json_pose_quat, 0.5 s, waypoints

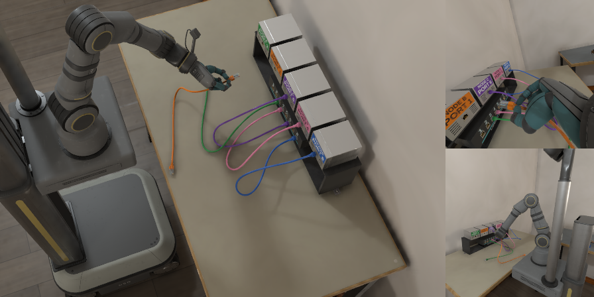R 491 -6 984, 86 -9 -50, -11 -99 -1, 0, tips 14 31 91, 16 46 93, 6 38 53. Base. Camera 129 -837 2351, 18 41 -89, 94 -35 2
{"arm": {"position": [0.491, -0.006, 0.984], "rotation": [0.023, 0.866, -0.049, 0.497], "gripper": 0.000, "thumb": [0.014, 0.031, 0.091], "index": [0.016, 0.046, 0.093], "middle": [0.006, 0.038, 0.053]}, "base": [0.000, 0.000, 0.000]}

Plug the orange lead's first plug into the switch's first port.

{"arm": {"position": [0.569, -0.009, 0.876], "rotation": [-0.028, 0.853, 0.035, 0.520], "thumb": [0.020, 0.058, 0.067], "index": [0.023, 0.019, 0.065]}}
